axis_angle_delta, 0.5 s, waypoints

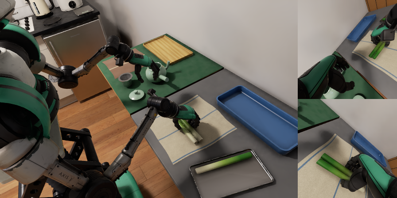R 515 -134 21, -1 -1 -100, 100 0 -1, 39, tips 16 21 124, 20 74 126, 4 75 125, -12 74 122, -28 71 109. L 480 98 144, 3 -1 -100, -94 33 -3, 45, tips 15 -17 125, 21 -77 125, 4 -77 125, -12 -77 122, -28 -79 109. Base. Camera 234 -616 692, 23 71 -66, 88 -44 -17

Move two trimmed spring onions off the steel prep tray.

right position: 0.0 0.0 -0.3; gripper: 4.7; thumb: 0.0 -0.4 0.0; index: 0.0 0.5 0.0; middle: 0.0 0.3 0.0; ring: 0.0 0.5 0.0; little: 0.0 0.5 0.0
left position: 0.0 0.0 0.0; rotation: -0.01 0.18 0.98 0.4; gripper: 4.5; thumb: 0.0 0.0 0.0; index: 0.0 0.1 0.0; middle: 0.0 0.0 0.1; ring: 0.0 -0.1 0.0
base: 0.0 0.0 0.0
